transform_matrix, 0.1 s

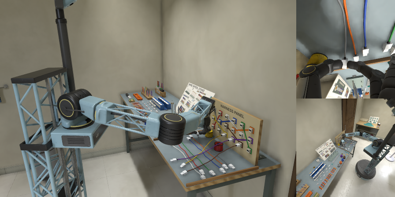R 714 406 36, -14 39 -91, -99 -14 9, 10, tips 0 -20 159, 30 126 156, 0 13 160, -30 126 156. Base. Camera 555 -997 719, -12 95 -29, 99 11 -4
matrix: 0.087 -0.986 -0.139 0.714 -0.910 -0.135 0.391 0.406 -0.405 0.092 -0.910 0.036; gripper: 0.010; thumb: 0.000 -0.020 0.159; index: 0.030 0.126 0.156; middle: 0.000 0.013 0.160; ring: -0.030 0.126 0.156
base: 0.000 0.000 0.000

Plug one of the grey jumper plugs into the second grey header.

matrix: 0.088 -0.987 -0.137 0.714 -0.907 -0.136 0.399 0.406 -0.412 0.089 -0.907 0.021; gripper: 0.000; thumb: 0.000 -0.008 0.151; middle: 0.000 -0.004 0.150; ring: -0.030 0.126 0.155
